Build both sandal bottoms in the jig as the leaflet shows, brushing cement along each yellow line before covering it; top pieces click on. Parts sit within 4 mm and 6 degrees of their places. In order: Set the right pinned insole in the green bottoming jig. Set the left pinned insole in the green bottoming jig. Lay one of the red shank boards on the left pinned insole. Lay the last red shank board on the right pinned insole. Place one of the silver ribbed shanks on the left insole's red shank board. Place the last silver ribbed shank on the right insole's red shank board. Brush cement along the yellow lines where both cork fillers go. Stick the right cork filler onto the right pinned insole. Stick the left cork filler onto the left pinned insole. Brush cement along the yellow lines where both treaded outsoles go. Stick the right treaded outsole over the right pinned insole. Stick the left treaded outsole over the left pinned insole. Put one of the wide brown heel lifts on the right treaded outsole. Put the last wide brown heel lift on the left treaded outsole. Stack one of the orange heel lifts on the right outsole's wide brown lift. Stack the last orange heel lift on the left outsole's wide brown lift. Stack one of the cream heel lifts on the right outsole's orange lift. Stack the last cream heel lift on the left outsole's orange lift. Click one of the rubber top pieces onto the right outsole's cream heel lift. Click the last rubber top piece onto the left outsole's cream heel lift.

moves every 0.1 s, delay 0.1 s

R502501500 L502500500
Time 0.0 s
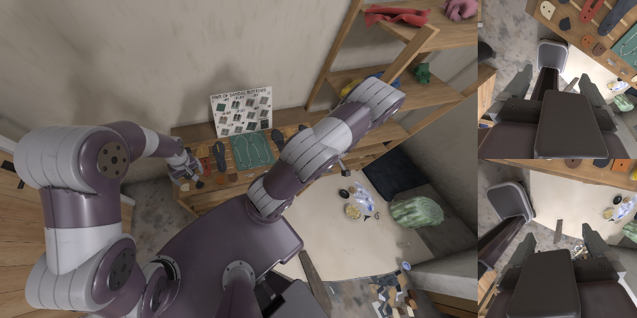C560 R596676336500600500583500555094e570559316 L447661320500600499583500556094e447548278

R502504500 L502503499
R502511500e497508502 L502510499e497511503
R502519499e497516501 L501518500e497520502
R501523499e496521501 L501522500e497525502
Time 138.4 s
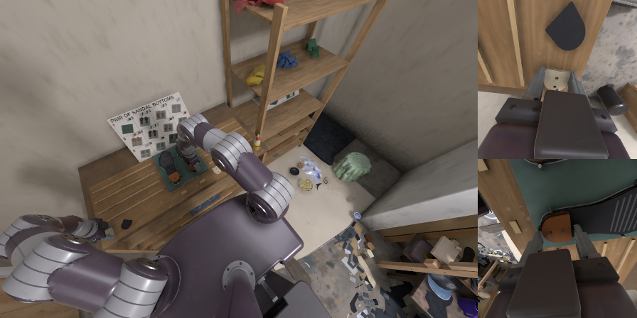C560 R436714366501600499444501583063e468601339 L338724274501600499554499416047e376608261

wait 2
R504491499500502500500 L504488501
R507484499500506500500 L507476504500498500500
R515487499500519501500 L519474515500489500500
R523496499500532500500 L534481526500480500500
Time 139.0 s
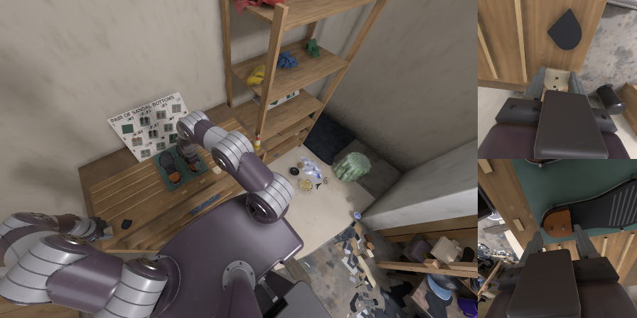C560 R437709365500600500450501586063e469598339 L340718275500600499556499417047e377603262

R528501499500539500500 L543488533500475500500
R529503499500541500495 L545492536501473500500
R530504498500542500500 L546494536501473499500
R530503498500542500500 L545495536501473499500
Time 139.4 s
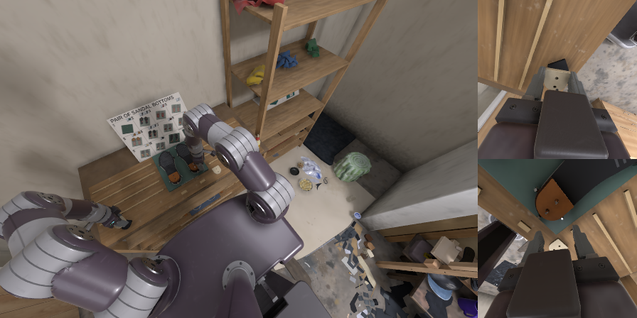C560 R449710365500600500511500599058e474592341 L359713290500600500584500446047e387593274

R531503498500541500500 L545495537501473500500
R531503498499541500500 L546495537500473500500
R527503499499538500500 L547495537500473499500
R523502499500534500500 L546495537501474499500
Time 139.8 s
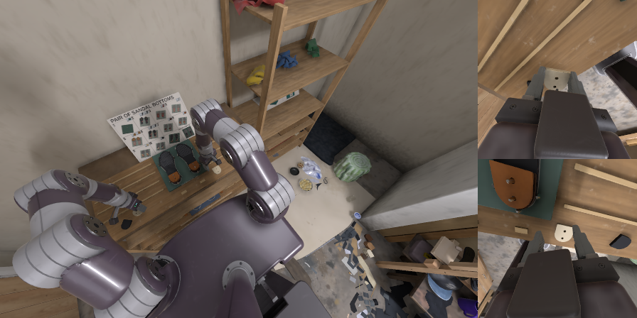C560 R461711364499600500564501577058e480590344 L377711305499600499598500482047e399589285

R518502499500526499500 L546495537501474499500
R512502499500518499500 L546495537501474499500
R506501500500509500500 L546494538501473500500
R503501500 L545494538501472500500
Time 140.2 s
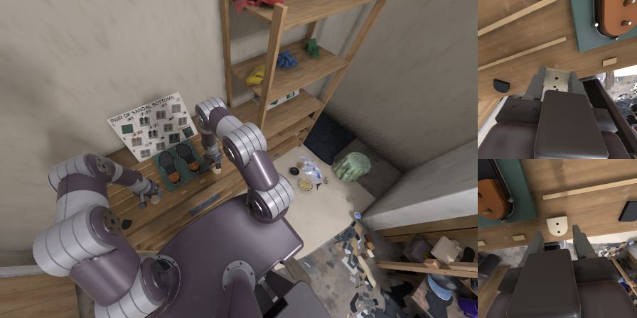C560 R466711364500600500583500556058e482590345 L393709318500600499599501515047e409588293

L544495536500473499500
L541496533500475499500
L533497526501481499500
L523498518501487499500
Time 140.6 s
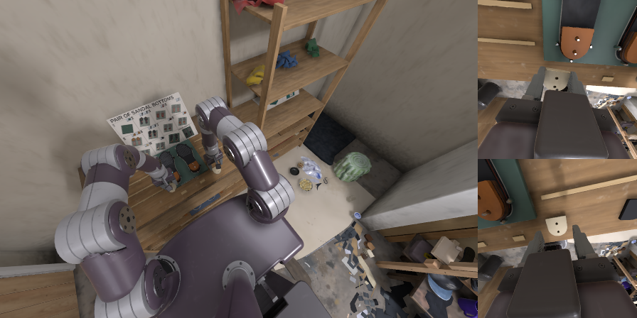C560 R466712363500600500583500555058e482590345 L411706332499600499586501552047e424589301

L512499509
L505500503500498500500
hold
hold
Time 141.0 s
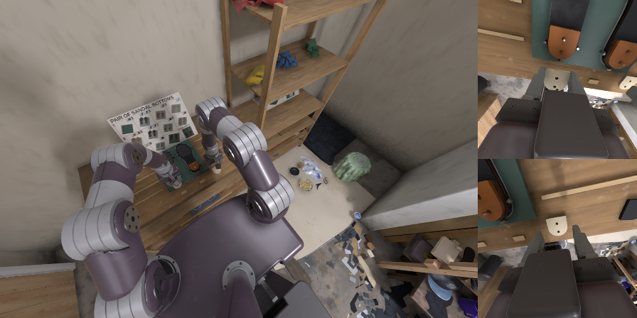C560 R466711363500600500583500556058e482590345 L414706335500600499583501556047e426589302

R502509499 L495501509
R502518498 L489501518
R502524498 L484502525500499499500
R502524499 L483502527
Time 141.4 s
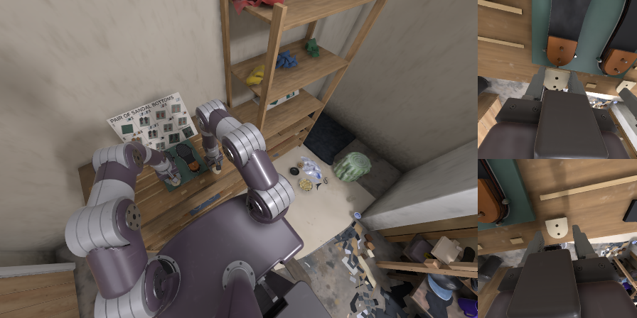C560 R466717363500600500583500556058e481595346 L410706341500600499582500557047e424593304

R502520499 L485502523500500500500
R501513500 L491502516
R502507499 L496504508
R502503500500500500460 L499506503
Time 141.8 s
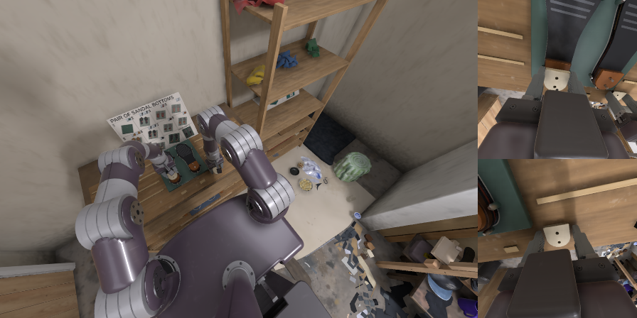C560 R466723363500600500583500556058e481601346 L406708348501600499582500557047e422599305

R502501500500500500460 L501507500
R501501500500500500460 L501507500
R501501500500500500490 L501509500
R501501500500500500490 L501511500
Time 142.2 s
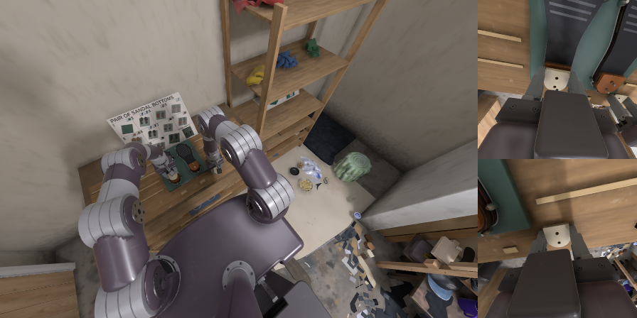C560 R466723363500600500583500556047e480601346 L405711348501600499582500557047e421602306

R501501500500500501490
L502503500500500500510
L502500500500500500509
hold
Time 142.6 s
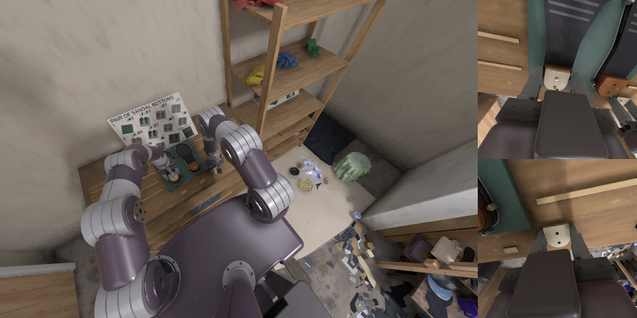C560 R466723363500600500583500556047e481601346 L405712348501600499582500557056e421603306

hold
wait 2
R498489498 L500488499
R491478495 L498478495
R476473489 L488480481500505500500
